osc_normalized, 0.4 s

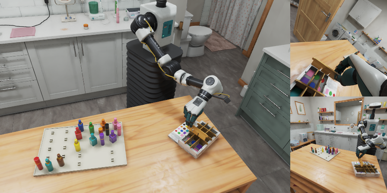R 607 -331 145, 1 -19 -98, 5 -98 20, 0, tips 14 39 125, 23 54 125, 7 53 126, -10 43 56, -22 42 51. Base. Camera 981 -1010 923, -56 52 -64, 65 76 6

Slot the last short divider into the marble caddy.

[0.003, -0.003, -0.222, 0.076, -0.056, 0.022, 1.00, 0.000, 0.000, 0.000, 0.000, 0.000, 0.000, 0.000, 0.000, 0.000, 0.000, 0.000, 0.000, 0.000, 0.000, 0.000, 0.000, 0.000, 0.000]
